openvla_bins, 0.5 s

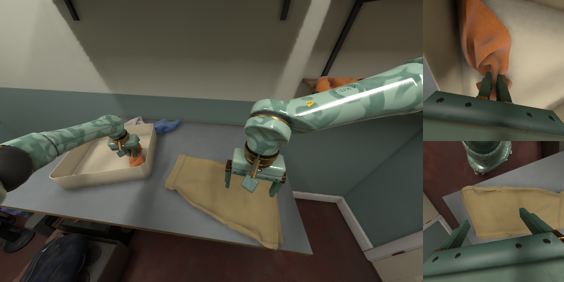R 106 129 393, 0 77 64, -97 -15 18, 110. L -390 61 703, -4 57 82, -98 12 -13, 12. Base. Head 0 40. Camera 553, 0 -77 -64

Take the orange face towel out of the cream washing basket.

128 128 128 128 128 128 254 125 73 68 131 128 130 16 128 128 128 128 128
